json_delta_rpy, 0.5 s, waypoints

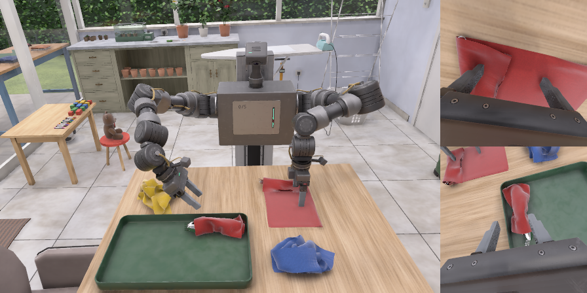R 655 -213 124, -2 64 -77, 100 3 0, 55. L 478 148 14, -1 0 -100, 100 2 -1, 110. Base. Camera 1459 -66 756, -88 -7 -48, -6 100 -4

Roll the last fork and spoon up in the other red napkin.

{"right": {"position": {"x": 0.2, "y": 0.3, "z": -0.3}}, "left": {"position": {"x": -0.6, "y": 59.3, "z": -2.1}, "rotation": {"roll": 0.3, "pitch": 0.4, "yaw": -0.6}}}
